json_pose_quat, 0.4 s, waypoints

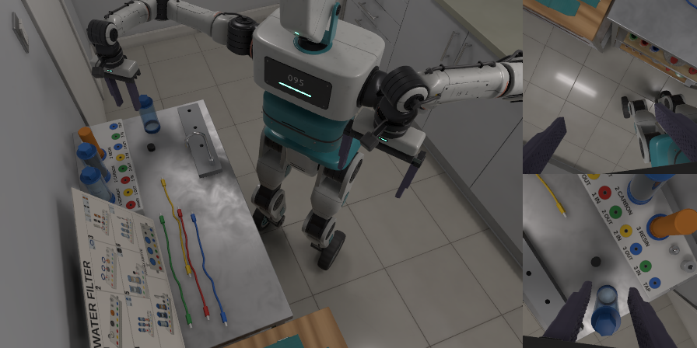R 347 -483 1051, 1 0 -100, 26 -97 0, 52. L 325 297 1228, 0 0 -100, 0 -100 0, 128. Base. Camera 893 378 1962, -49 -32 -81, -55 84 0
{"right": {"position": [0.347, -0.483, 1.051], "rotation": [0.001, -0.991, -0.132, -0.003], "gripper": 0.052}, "left": {"position": [0.325, 0.297, 1.228], "rotation": [0.000, 1.000, 0.000, 0.000], "gripper": 0.128}, "base": [0.000, 0.000, 0.000]}

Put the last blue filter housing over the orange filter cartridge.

{"right": {"position": [0.301, -0.497, 1.046], "rotation": [0.001, -0.937, -0.351, -0.001]}}
